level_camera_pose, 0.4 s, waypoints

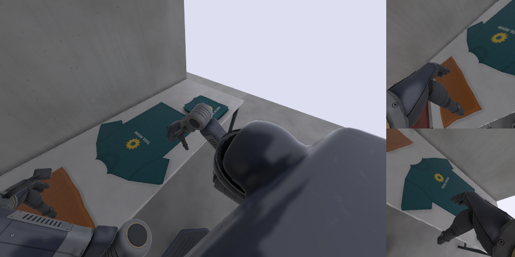R -73 480 381, 0 100 0, -75 0 66, 96, tips 15 -12 123, 21 106 124, 4 106 125, -13 107 122, -28 104 102. L -460 450 120, 0 100 0, 75 0 -66, 96, tips 15 12 123, 21 -106 124, 4 -106 125, -13 -107 122, -28 -104 102. Base. Head -49 46. Camera 1544, 0 72 70, 100 0 0
R482620345500600500425500566096t500500500i500500500m500500500r500500500l500500500 L385613280500600500575500434096t500500500i500500500m500500500r500500500l500500500 B500500500 E500500

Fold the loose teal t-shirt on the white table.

B524386505
